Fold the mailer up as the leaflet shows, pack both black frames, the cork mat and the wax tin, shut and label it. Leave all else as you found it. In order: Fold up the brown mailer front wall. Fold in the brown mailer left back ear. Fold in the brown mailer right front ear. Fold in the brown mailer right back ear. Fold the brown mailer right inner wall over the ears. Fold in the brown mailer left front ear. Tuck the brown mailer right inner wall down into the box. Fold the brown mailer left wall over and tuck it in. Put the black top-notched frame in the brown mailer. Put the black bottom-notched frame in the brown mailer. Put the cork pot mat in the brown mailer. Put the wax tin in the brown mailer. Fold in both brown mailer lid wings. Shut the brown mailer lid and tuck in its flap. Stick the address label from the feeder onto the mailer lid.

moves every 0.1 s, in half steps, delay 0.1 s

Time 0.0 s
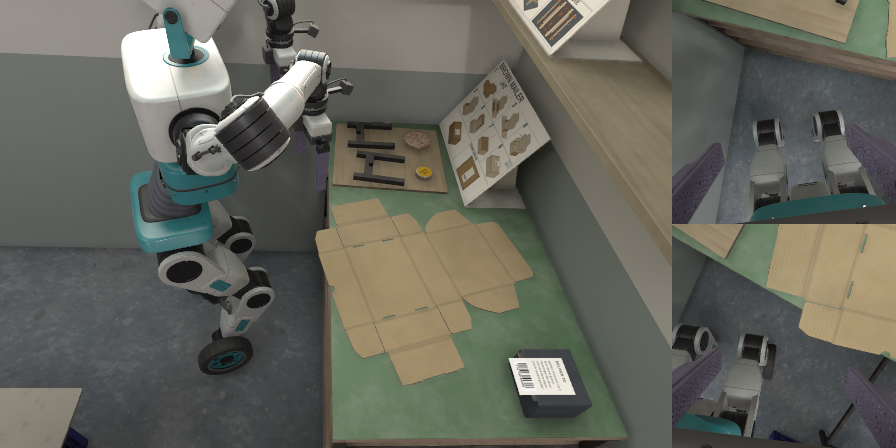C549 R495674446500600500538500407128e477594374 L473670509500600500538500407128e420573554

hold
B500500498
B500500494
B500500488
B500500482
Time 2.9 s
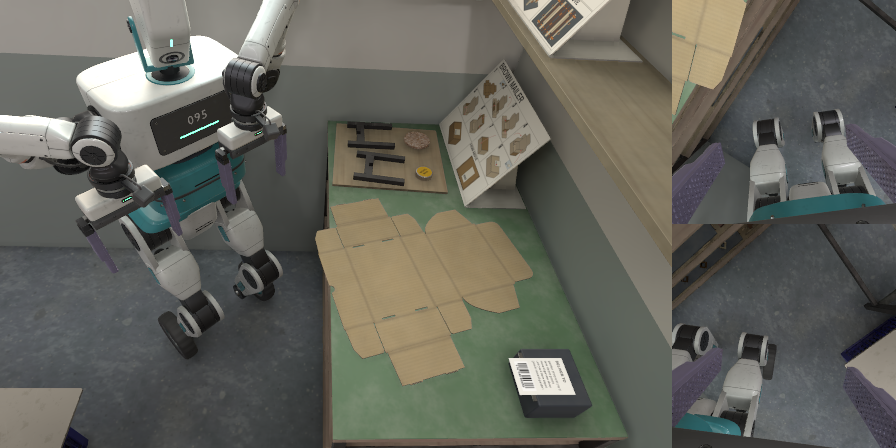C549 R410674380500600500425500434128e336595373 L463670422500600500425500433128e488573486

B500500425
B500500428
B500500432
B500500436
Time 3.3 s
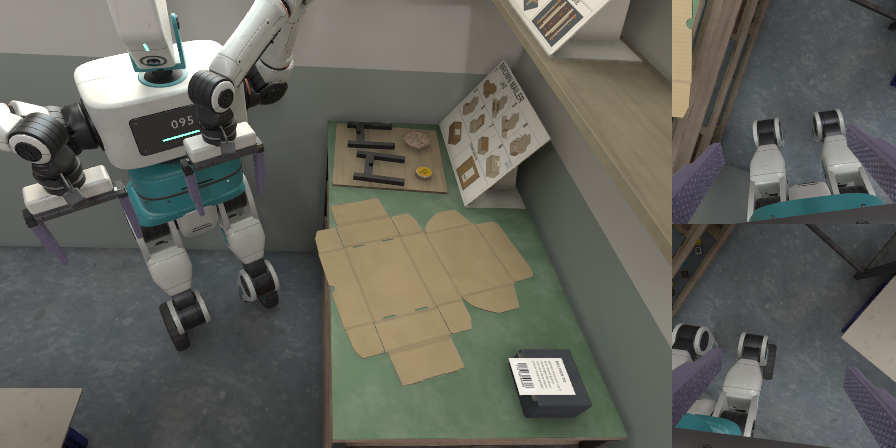C549 R389674381500600500412500452128e315595391 L450670411500600500413500452128e489573468

B500500439
B500500444
B500500449
R502500499 B500500454
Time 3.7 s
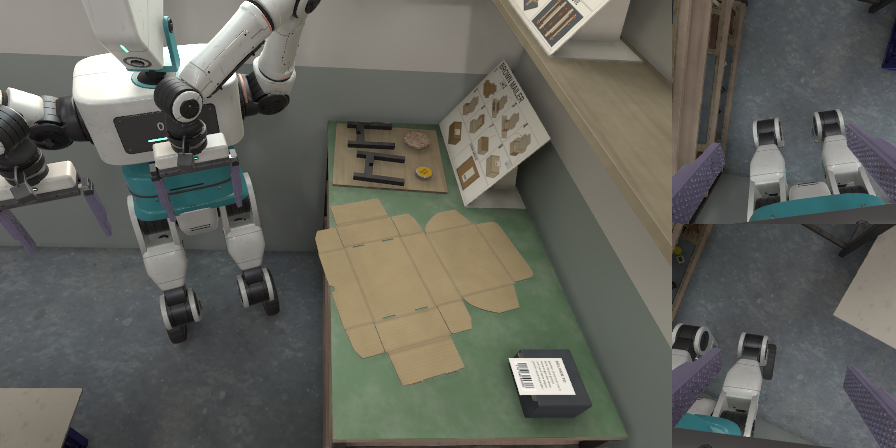C549 R374674386500600500405500468128e303595408 L438670404500600500405500468128e486573454

B500500459
B500500464
B500500470
B500500476
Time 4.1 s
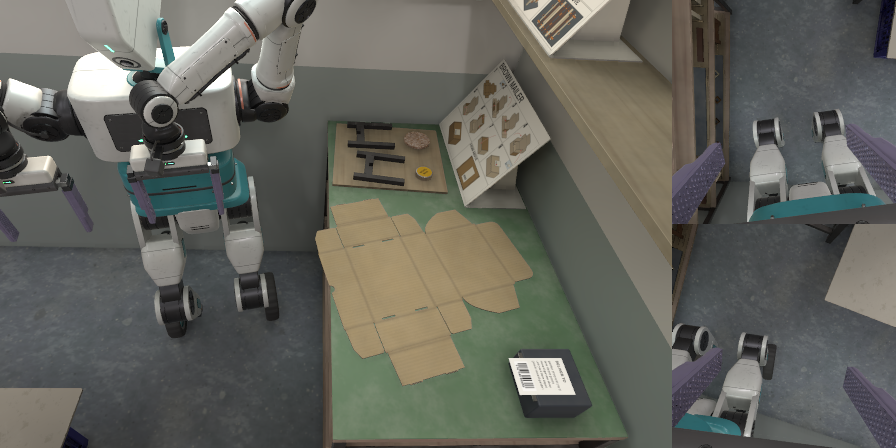C549 R364674390500600500402500479128e296595420 L430670401500600500402500478128e484573445

L503500501 B500500482
R502500499 B500500488
B500500494
B504500498
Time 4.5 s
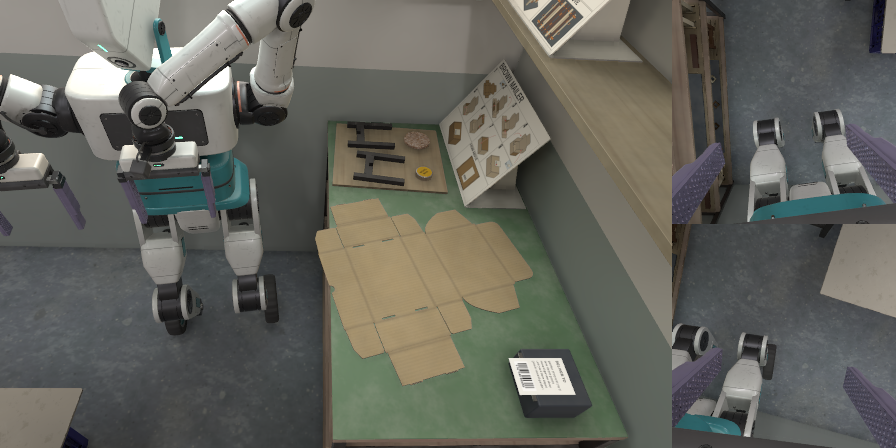C549 R361674391500600500402500483128e295594425 L428670400500600500402500482128e483573442

B513500500
B526500501
B539500500
B549500500
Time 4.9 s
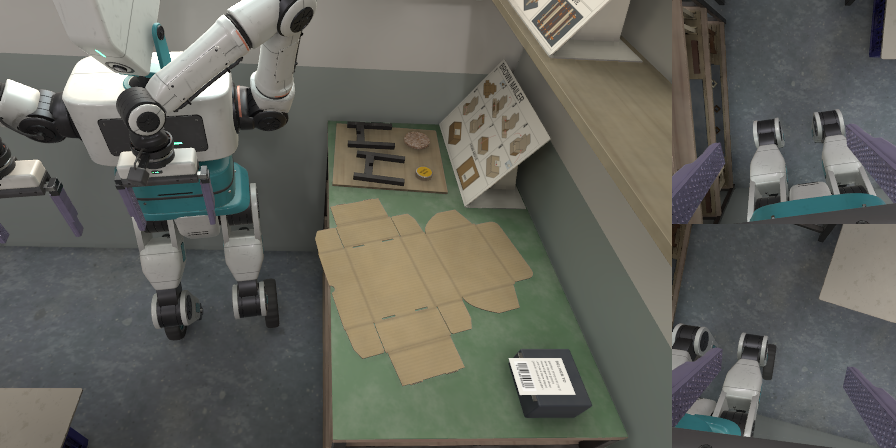C549 R363674382500600500402500483128e296594414 L430670390500600499402500482128e485573432

B556500500
B561500500
B562500500
B560500500
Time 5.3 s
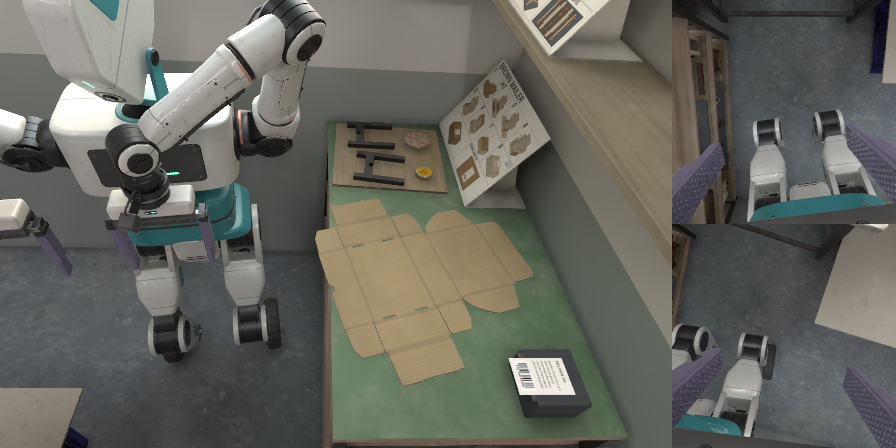C549 R367674355500600500402500483128e301594389 L434670364500600500402500482128e489573406

B555500500
B547500500
B537500501
B526500501
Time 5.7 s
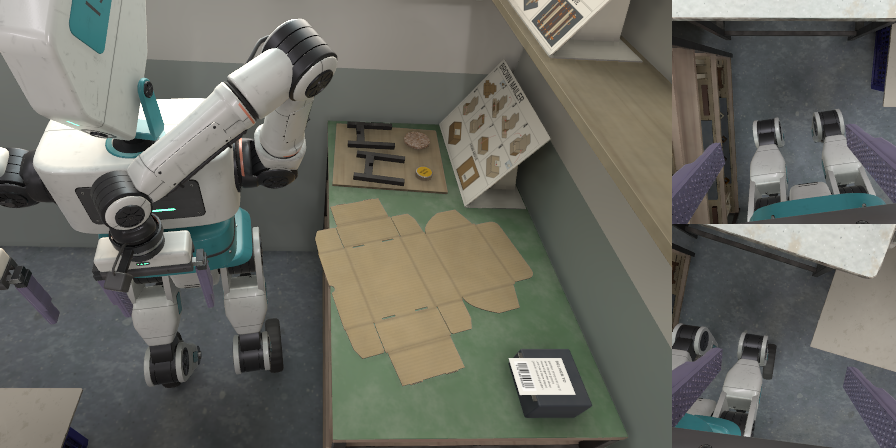C549 R371674334500600500402500482128e305594367 L438670342500600500402500482128e493573385

B513500500
B503500502
B499500507
B499500515
